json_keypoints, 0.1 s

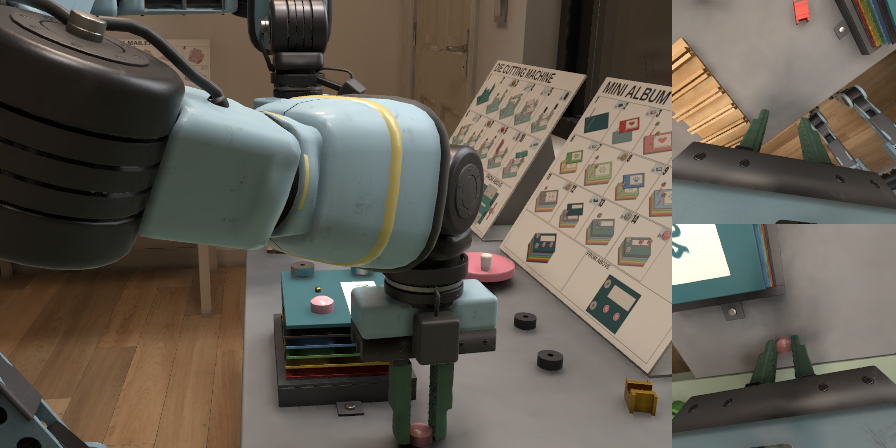R 478 -309 14, 0 -1 -100, 100 7 0, 21. L 403 97 130, 0 -1 -100, -81 -59 1, 42. Base. Camera 343 -842 348, 11 96 -27, 99 -12 0
{"right": {"points": [477.5, -307.2, 134.3, 457.8, -310.0, 14.3, 498.5, -307.2, 14.4]}, "left": {"points": [403.9, 97.7, 249.7, 378.2, 78.6, 130.0, 428.5, 115.0, 129.5]}, "base": [0.0, 0.0, 0.000]}

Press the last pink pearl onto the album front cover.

{"right": {"points": [477.5, -306.7, 158.8, 468.2, -308.8, 38.8, 488.1, -307.4, 38.9]}, "left": {"points": [403.9, 97.7, 249.7, 378.3, 78.6, 130.0, 428.5, 115.1, 129.5]}, "base": [0.1, 0.1, 0.000]}
